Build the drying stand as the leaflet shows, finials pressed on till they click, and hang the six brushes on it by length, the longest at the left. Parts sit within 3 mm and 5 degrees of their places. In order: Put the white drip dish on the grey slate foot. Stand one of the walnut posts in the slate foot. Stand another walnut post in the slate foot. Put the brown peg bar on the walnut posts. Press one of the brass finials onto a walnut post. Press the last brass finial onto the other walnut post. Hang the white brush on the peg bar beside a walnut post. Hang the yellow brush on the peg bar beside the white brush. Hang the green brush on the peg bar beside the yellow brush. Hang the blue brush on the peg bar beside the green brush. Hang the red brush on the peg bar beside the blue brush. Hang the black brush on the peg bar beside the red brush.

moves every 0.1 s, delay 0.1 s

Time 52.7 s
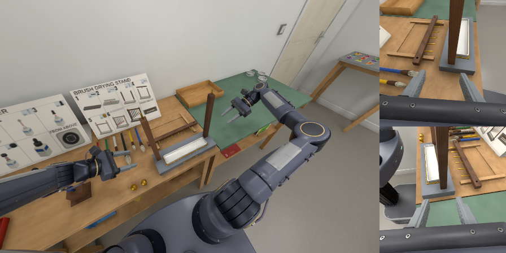C549 R551629376426560471460495592050e604590315 L435633319562557554560510421065e412538240

hold
hold
hold
R499499498
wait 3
L503502510500501500481
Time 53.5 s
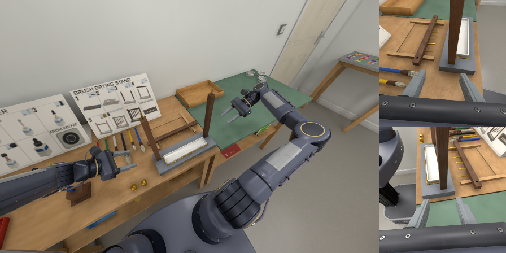C549 R550629376425560471461495592050e604590315 L435633319562557554560510421065e412538240

L506504523e500504527
L511506536499502499500
L515506544498503499500
L521506548498503499500
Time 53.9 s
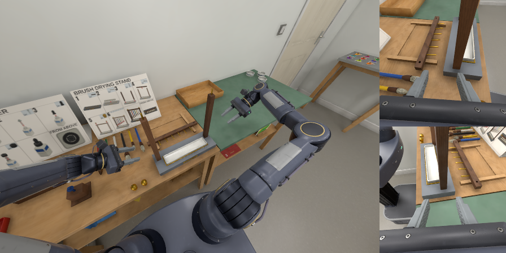C549 R550629376425560471461495592050e604590315 L438635328563557552559509419046e412540250

L524504547498503499500
L528505546498503499500
L530506543498503500500
L533509542498502500500
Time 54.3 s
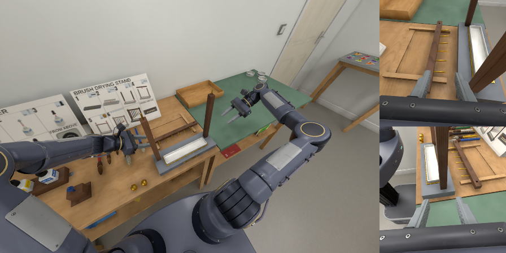C549 R550629376425560471461495592050e604590315 L448638348566558547554505416046e415546268

L535511540498501500500
L535513537498501501500
L535513534497501502500
L529510526
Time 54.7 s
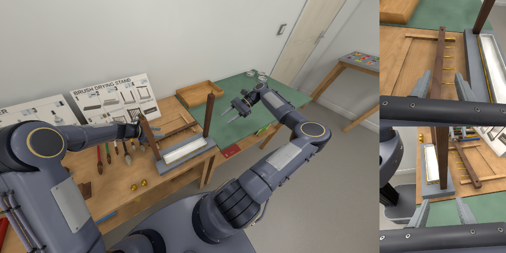C549 R550629376425560471461495592050e604590315 L463643365568561542552502414046e423553283

L520505516499500501500
L510501507
hold
L499499499
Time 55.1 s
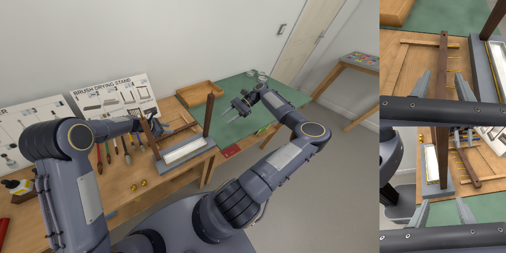C549 R550629376425560471461495592050e604589315 L472646373567563540551500414046e430558290

hold
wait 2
L499499498
L498499498
hold
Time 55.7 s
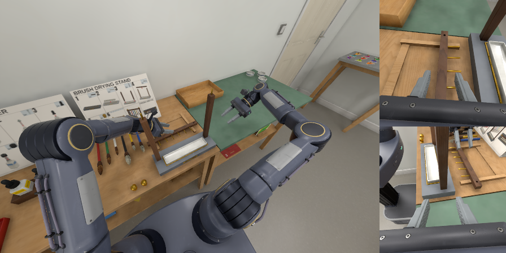C549 R550629376425560471461495592050e604589315 L472646373567563540551501414046e430558290

L499499498
hold
hold
L503507501e505506507
L507516503499500499500
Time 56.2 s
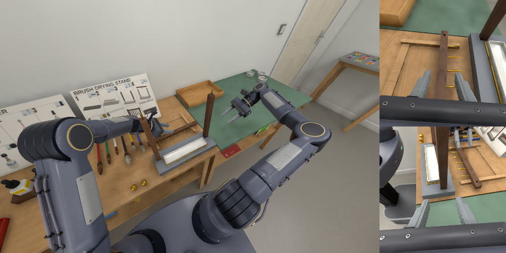C549 R550629376425560471461495592050e604590315 L472646373567563540551501414046e430558290

L509521504
L508520504
L506517503
L505514502
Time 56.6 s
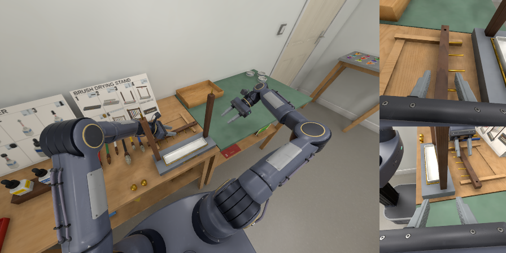C549 R550629376425560471461495592050e604589315 L475655375567563539551499414046e431563295

L503507501
hold
L500499499
L499499499500500500460
L499500499500500500460
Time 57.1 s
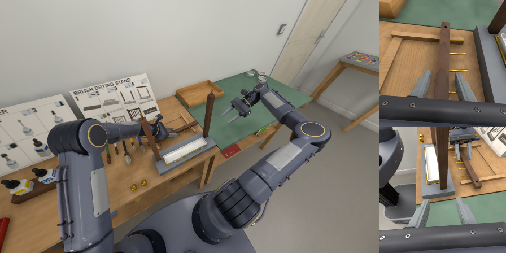C549 R550629376425560471461495592050e604589315 L477657376567563539551499414046e431566297

L500500499500500500460
hold
L500499499501500500466
hold
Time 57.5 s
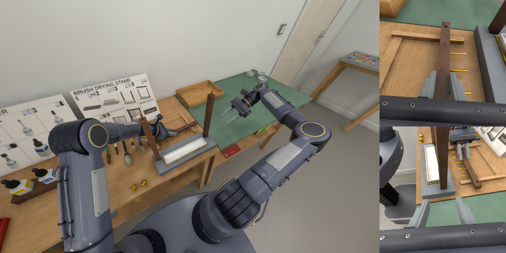C549 R550629376425560471461495592050e604589315 L477658376567563539551499414024e432566297

L500499498500500500500
hold
hold
L499499499
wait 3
L500488499
L499475498
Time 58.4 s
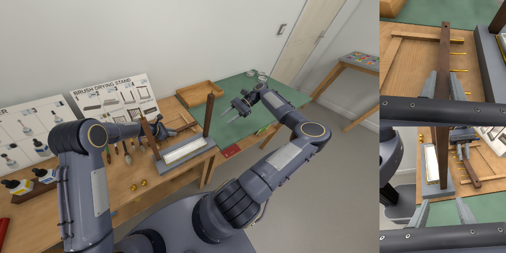C549 R550629376425560471461495592050e604589315 L477658376567563540551499414024e431566297

L498460495
L496451492501500500500
L494444489501500499500
L492444488501500499500
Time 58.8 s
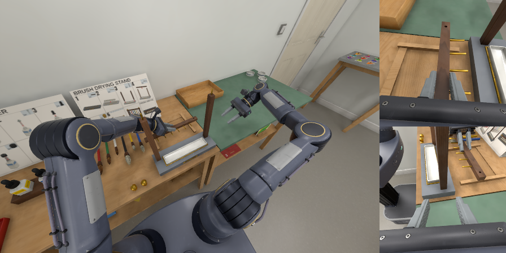C549 R550629376425560471461495592050e604589315 L476643375567563540551500414024e433557290

L492443489501501499500
L493442490501501499500e504479473
L495441492e506482475
L497441494
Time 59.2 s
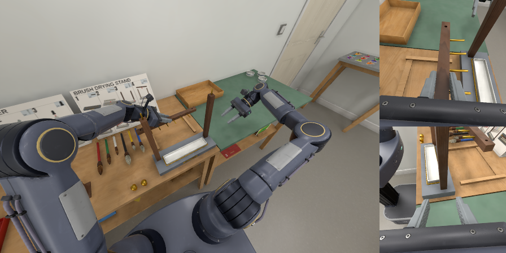C549 R550629376425560471460495592050e604590315 L473623371568561540551500414024e433546277

L500443497
L503441498
L509443497500501500500
L516447494
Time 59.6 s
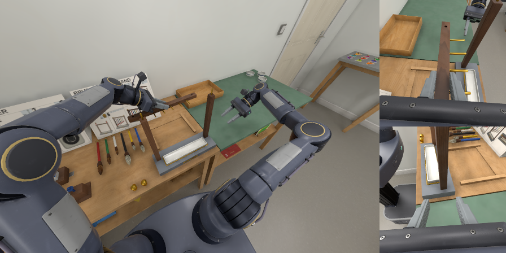C549 R550629376425560471460495592050e604590315 L473595369568561540551500414024e435541269

L524453485499500500500
L530460474499500501500
L531472465
L531479459500501500500
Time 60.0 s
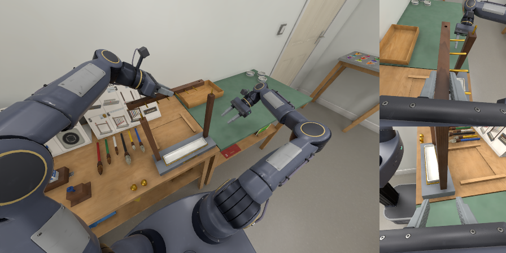C549 R550629376425560471461495592050e604590315 L482575364567562539550500414024e439537262

L523487464
L516493472
L507497485
hold
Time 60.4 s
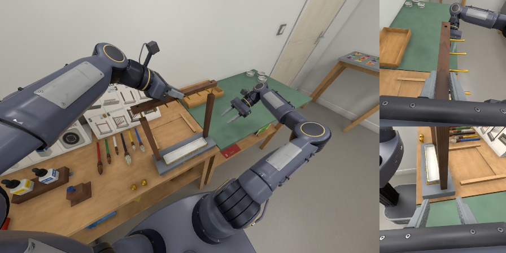C549 R550629376425560471460495592050e604590315 L492569350568563539550500413024e439533250

hold
hold
L499500499
L499501499499500500500
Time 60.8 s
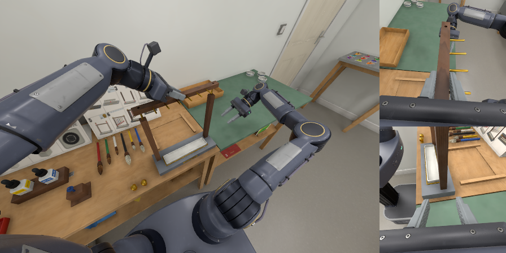C549 R550629376425560471461495592050e604590315 L493569349568563539550500413024e438533249

L499502499
L499503499
L499504498
L499505498
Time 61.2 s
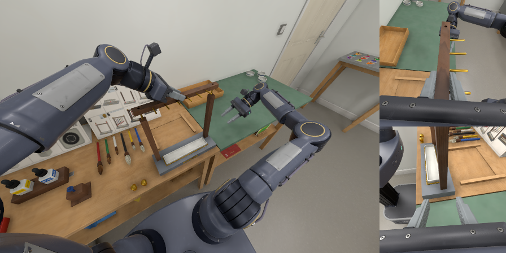C549 R550629376425560471461495592050e604590315 L493571349568563538550499413024e439533249

L499507498
L500510498
L500512499
L499511499
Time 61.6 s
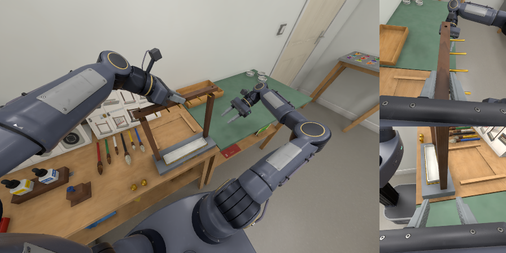C549 R550629376425560471461495592050e604590315 L493574349568563538550499413024e438533249

L499508498
L499505498
L499502498
hold
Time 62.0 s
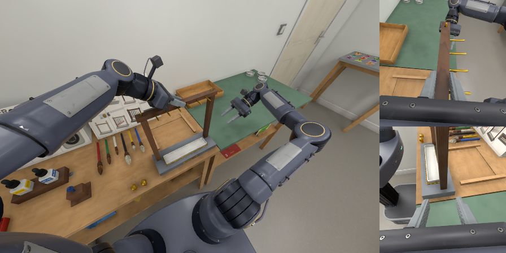C549 R550629376425560471461495592050e604590315 L493578349568563538550499413024e438533250

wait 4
L499501498
hold
hold
L500501499500500500521
hold
hold
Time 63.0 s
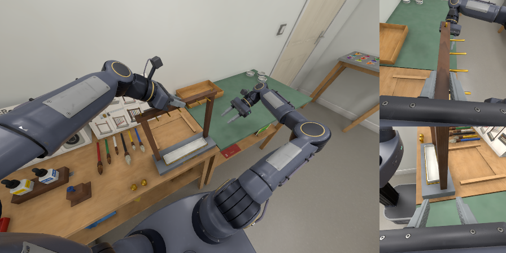C549 R550629376425560471461495592050e604590315 L493578349568563538550499413024e438533250

hold
hold
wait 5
L499498498
hold
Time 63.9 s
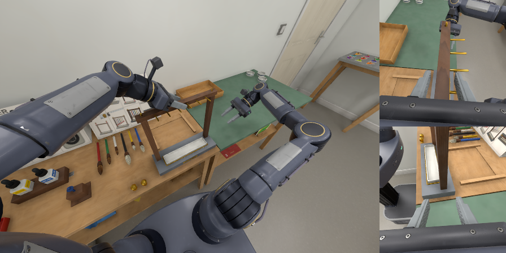C549 R550629376425560471461495592050e604590315 L493579349568563538550499413045e438533250

hold
hold
L494491495
L488482492500500500510e499499492
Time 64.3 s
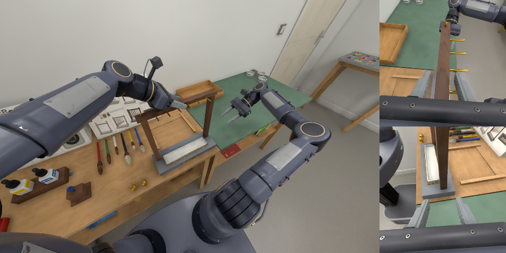C549 R550629376425560471461495592050e604590315 L493578349568563538550499413045e438533250

L484476487501499500500
L484475481502498500500
L482477470504493500500
L480483460506489500500
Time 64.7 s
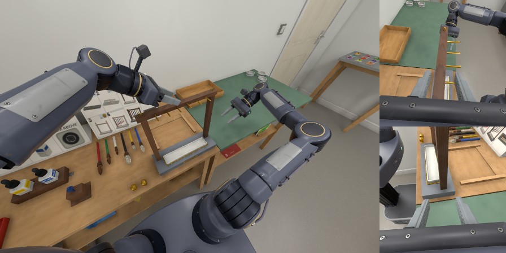C549 R550629376425560471461495592050e604589315 L487570344567562540551500414045e435532243

L478493454506488500500
L475501453506488500500
L473510456505490500500
L472516459503493500500
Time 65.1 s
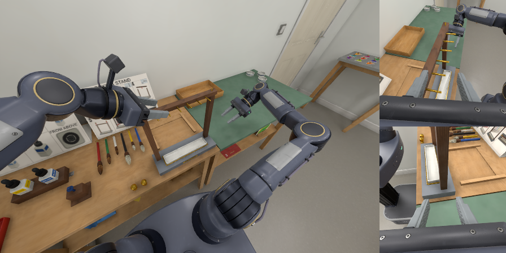C549 R550629376425560471460495592050e604590315 L478566327559558556565507424055e418536219

L470523463502496500500
L468527466502498500500
L467532469
L468535473499501500500e478528472
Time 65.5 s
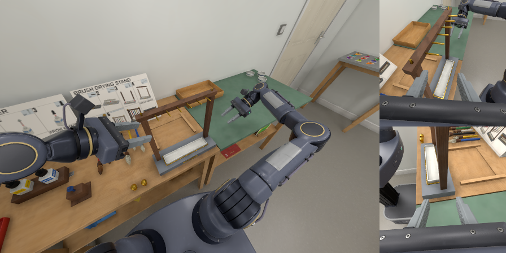C549 R550629376425560471460495592050e604590316 L464577310555554563570510430055e403548202

L467539476498504500500
L469539480498505500500
L470540482498506500500
L470543484498507499500e483525490
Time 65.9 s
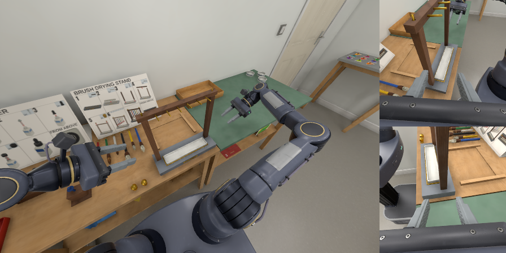C549 R550629376425560471461495592050e604590316 L450593301559555559567508426055e395559192

L471544487498507499500e481523496
L473546488497508500500e482520501
L475546490497508500500e482518505
L476548491497508500500e481519509
